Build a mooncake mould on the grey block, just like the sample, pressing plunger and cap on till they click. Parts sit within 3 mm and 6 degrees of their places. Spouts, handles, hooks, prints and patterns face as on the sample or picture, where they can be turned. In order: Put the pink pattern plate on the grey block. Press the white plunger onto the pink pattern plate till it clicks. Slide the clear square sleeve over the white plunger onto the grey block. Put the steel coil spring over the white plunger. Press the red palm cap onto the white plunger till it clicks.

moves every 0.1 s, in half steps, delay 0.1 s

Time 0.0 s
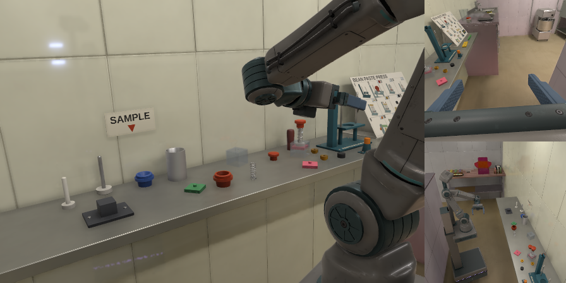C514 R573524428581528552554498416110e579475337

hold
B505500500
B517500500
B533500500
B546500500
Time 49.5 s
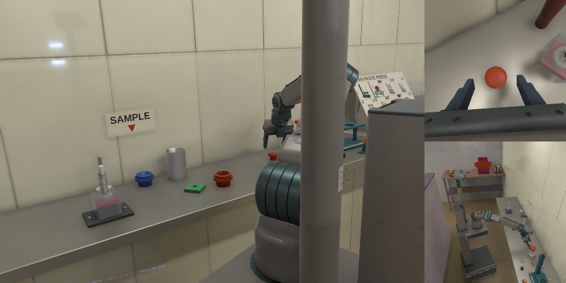C514 R564587577494587549599500513071e582512465

hold
R498510506
R498520512503500499500
R496534518
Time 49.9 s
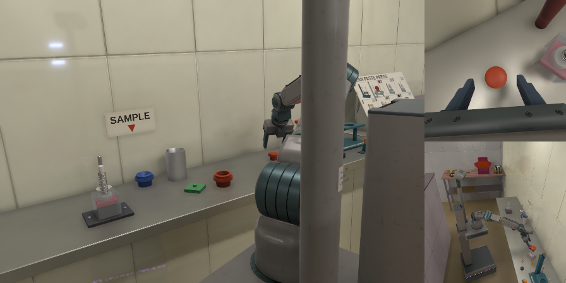C514 R564587577494587549599500513071e582512465

R498542518
R498542512
R498536506e502520511
R500528500e504514506
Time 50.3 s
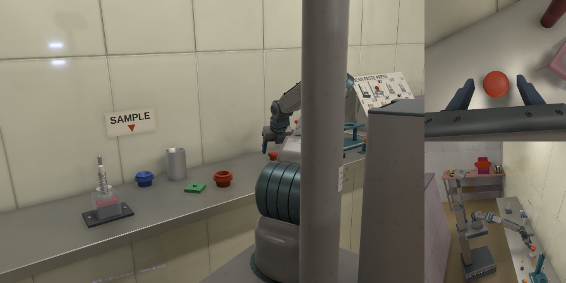C514 R563595580494586550599499513071e581516469

R502520501e503510503
Re501504503
hold
hold
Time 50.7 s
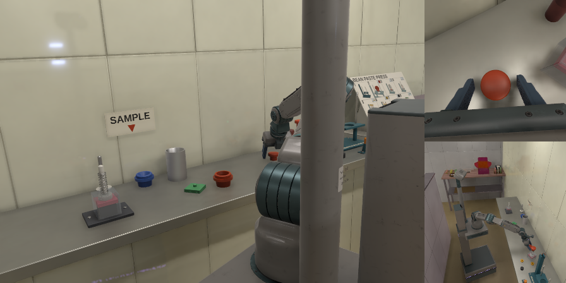C514 R563599580494586550599499513071e582519470

R501500498
R499500497500502500464
hold
hold
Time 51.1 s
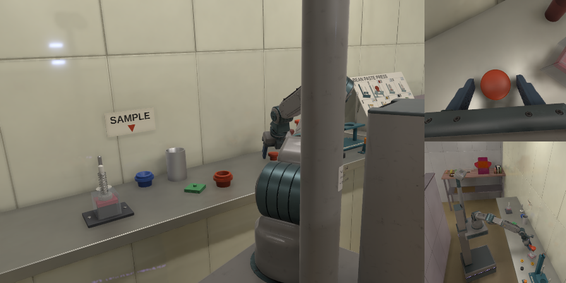C514 R563599580495586550599499512046e581518470

hold
R500498500
R491488495500498500500
R480474485
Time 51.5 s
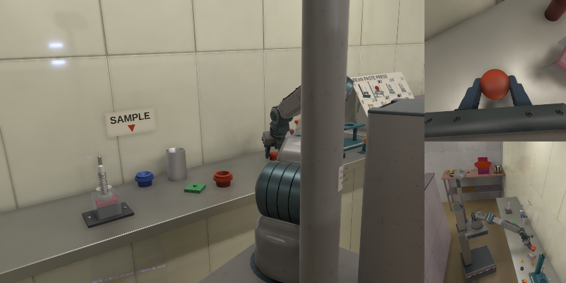C514 R563599580495586550599499512044e581518470

R457462466500496500500
R437456450500492500500
R422456439500490500500
R417460433500490500500
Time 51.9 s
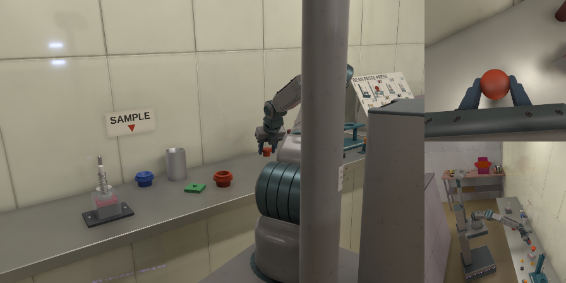C514 R553591572493586550599499516044e579510466

R412464431500490500500
R412466431498490499500
R411466433498492499500
R412468431500492500500e464454462
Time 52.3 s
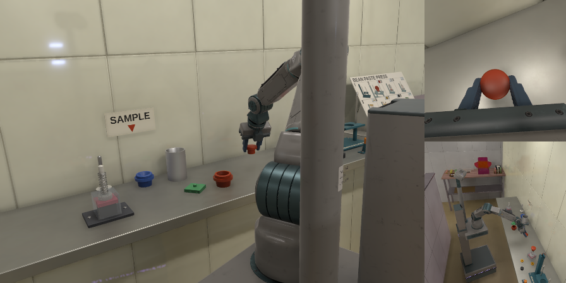C514 R535584558490586550597498523044e572496457

R410470431500490500500e466458463
R412470431499490502500e463460462
R412470431499490502500e458460462
R412472429500490500500e458464462
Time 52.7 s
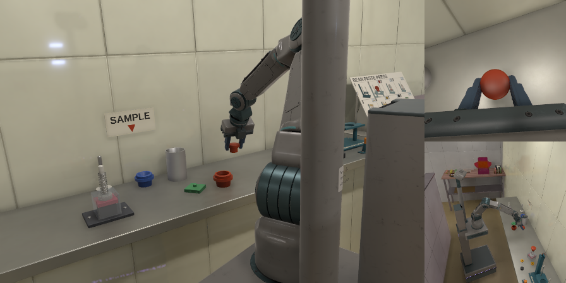C514 R514577542486586549596499530044e562484447

R412472429500490500500
R410472431498490499500
R410472431498490499500
R410472431500490500500
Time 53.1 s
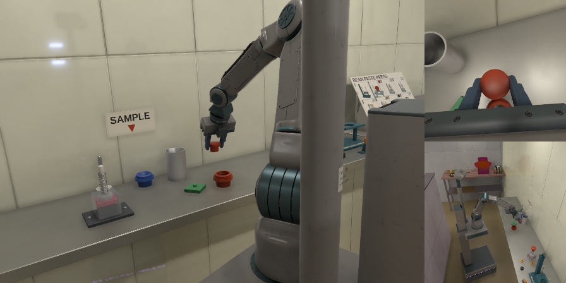C514 R498572529483586548594498535044e555479441

R412474429500490500500
R410474429500490500500
R412474431500490500500
R412472431499490502500
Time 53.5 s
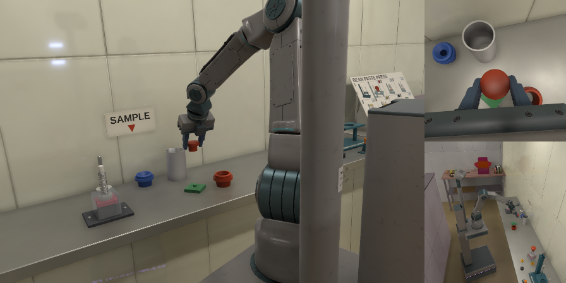C514 R478566513480586547591498542044e544473431

R414474432499490502500
R415476432498492499500
R415476432500492500500
R417478433500490500500
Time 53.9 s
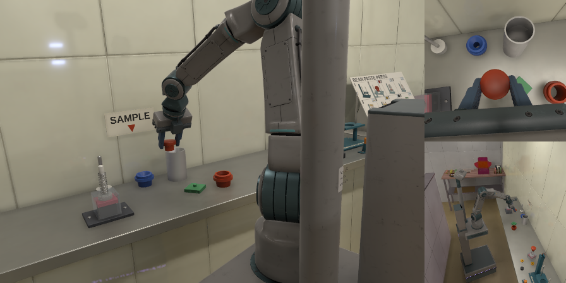C514 R462561501477586546588498547044e539472428

R419478434500490500500
R419480436500490500500
R419482436500492500500
R420482436500492500500
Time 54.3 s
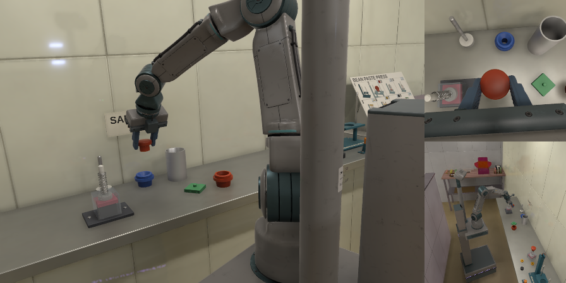C514 R443556486474586544584498554044e531471426

R422486437497492501500e471510524
R424490440499490502500e467512529
R427496443500492500500
R432502445500492500500
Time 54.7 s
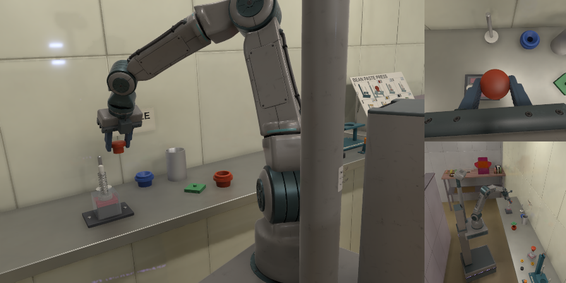C514 R427554473471586542581498559044e524474431

R449512459
R470518477500496500500
R487512489
R497504497
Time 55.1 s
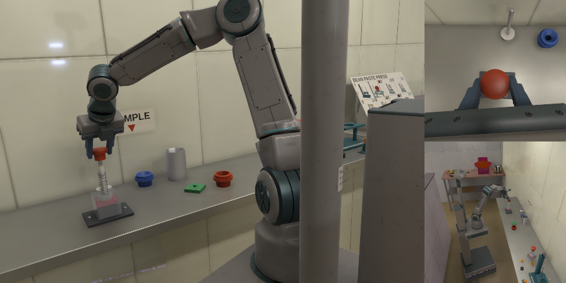C514 R419557467470586541579498561044e519476433

hold
hold
R500500500
hold
R500504500
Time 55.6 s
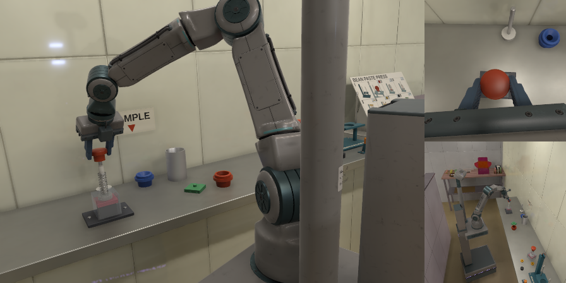C514 R419557467470586541579498561044e518476434

R501514503499500502500
R502522501
R502522501
R500522500
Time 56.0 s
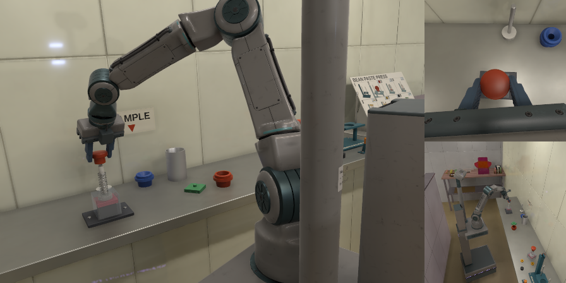C514 R419560467469586541579499561044e518476434

R500522500
R500520500
R500516500
R500512500
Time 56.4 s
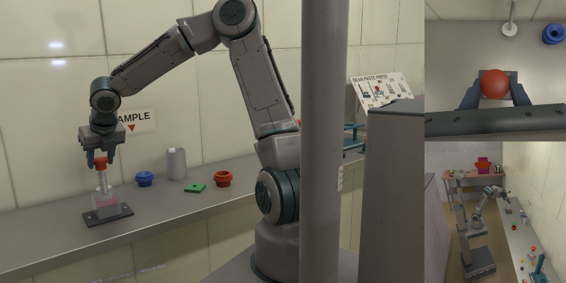C514 R419564467469586541579499561044e516477436

hold
hold
hold
R500512500
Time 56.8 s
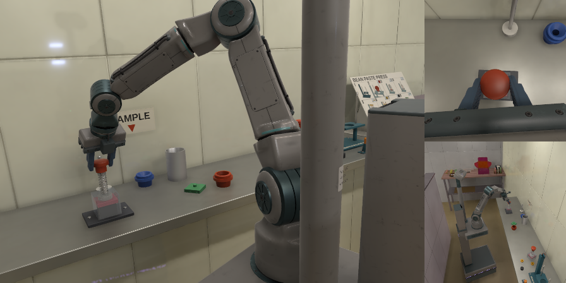C514 R419565467469586541579499561044e516477436

R500520500
R502528501
R500534500
R502536501
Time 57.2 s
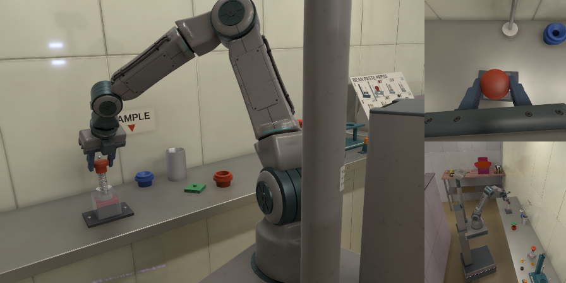C514 R419565467468585542579499561044e516477435

hold
hold
R501528503
R501518503
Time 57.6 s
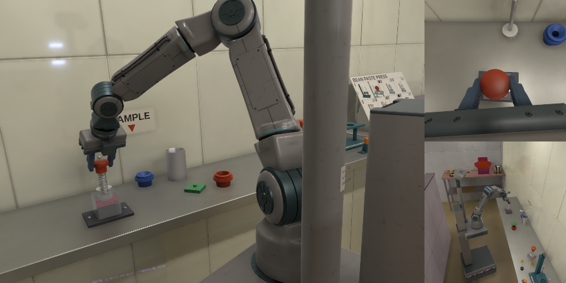C514 R419565467468584543579499561044e516477435

R502510501
R502504501
R500502500
hold
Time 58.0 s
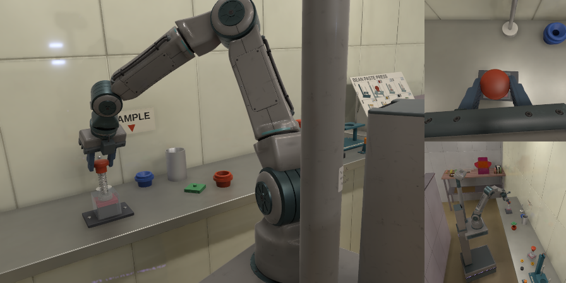C514 R419565467469585542579499561044e516477435

hold
hold
R500502500498500499532
hold
hold
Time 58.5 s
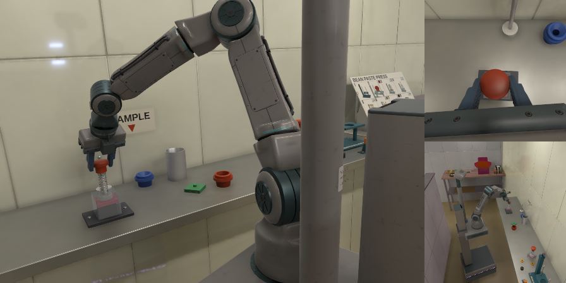C514 R419565467469586541579499561065e516477436

hold
R503494499
R506484496
R510468489
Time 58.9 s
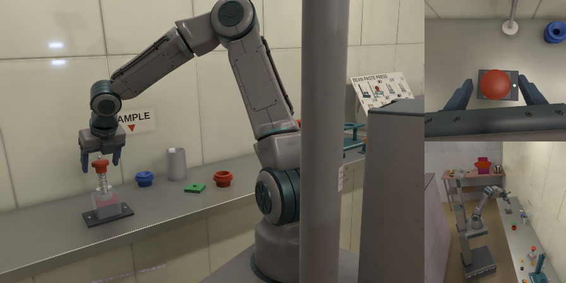C514 R419565467469586541579499561076e517477435

R515452482
R520442473
R530440464
R534442457
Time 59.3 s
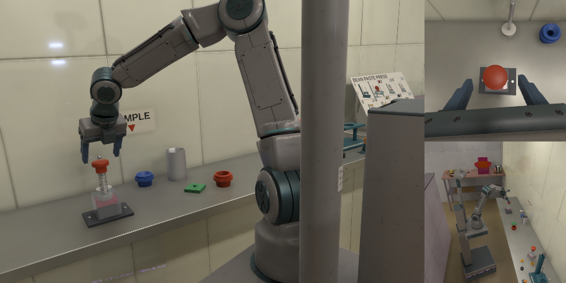C514 R423555463469586541579499561076e523472425

R534444457
R527454465
R519468475
R509484486500500500500
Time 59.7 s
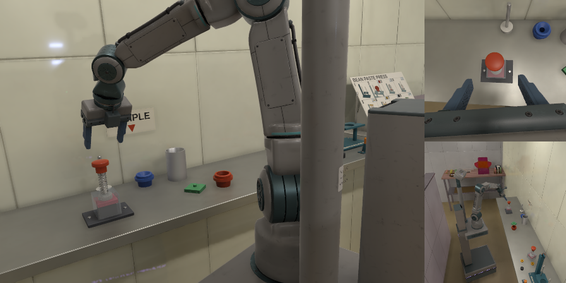C514 R429545455469586541579499561076e528468411

R504494495
hold
hold
hold
